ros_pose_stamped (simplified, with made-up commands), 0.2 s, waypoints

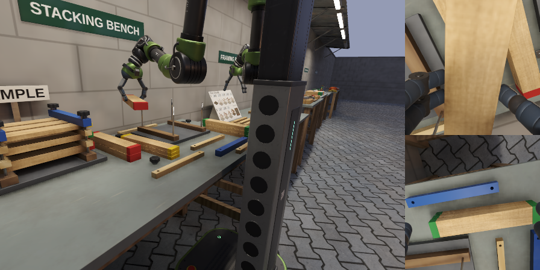R 297 -477 263, 0 0 -100, -100 9 0, 126, tips 0 -75 146, 12 74 147, -12 74 147. L 495 156 234, 0 1 -100, 47 88 1, 49, tips 0 33 145, 12 -33 146, -12 -33 146. Base. Camera -322 788 354, 54 -80 -28, -82 -57 4
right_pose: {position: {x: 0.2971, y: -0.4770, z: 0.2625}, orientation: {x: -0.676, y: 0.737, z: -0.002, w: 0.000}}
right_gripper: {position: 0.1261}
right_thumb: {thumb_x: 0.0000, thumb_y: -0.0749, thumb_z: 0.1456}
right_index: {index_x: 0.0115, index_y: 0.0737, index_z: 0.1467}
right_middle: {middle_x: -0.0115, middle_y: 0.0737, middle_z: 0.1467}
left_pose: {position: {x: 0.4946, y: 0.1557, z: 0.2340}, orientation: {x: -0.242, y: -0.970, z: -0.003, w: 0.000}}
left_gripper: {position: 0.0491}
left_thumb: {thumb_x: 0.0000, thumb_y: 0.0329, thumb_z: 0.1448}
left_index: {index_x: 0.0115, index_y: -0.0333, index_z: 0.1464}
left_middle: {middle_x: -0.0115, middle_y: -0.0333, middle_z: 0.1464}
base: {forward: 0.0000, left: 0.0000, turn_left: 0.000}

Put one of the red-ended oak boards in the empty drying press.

right_pose: {position: {x: 0.2971, y: -0.4768, z: 0.2626}, orientation: {x: -0.676, y: 0.737, z: -0.002, w: 0.000}}
right_index: {index_x: 0.0115, index_y: 0.0736, index_z: 0.1468}
right_middle: {middle_x: -0.0115, middle_y: 0.0736, middle_z: 0.1468}
left_pose: {position: {x: 0.4946, y: 0.0850, z: 0.2514}, orientation: {x: -0.389, y: -0.921, z: 0.003, w: -0.001}}
left_gripper: {position: 0.0344}
left_thumb: {thumb_x: 0.0000, thumb_y: 0.0112, thumb_z: 0.1387}
left_index: {index_x: 0.0115, index_y: -0.0152, index_z: 0.1424}
left_middle: {middle_x: -0.0115, middle_y: -0.0152, middle_z: 0.1424}
base: {forward: 0.0001, left: 0.0000, turn_left: 0.000}
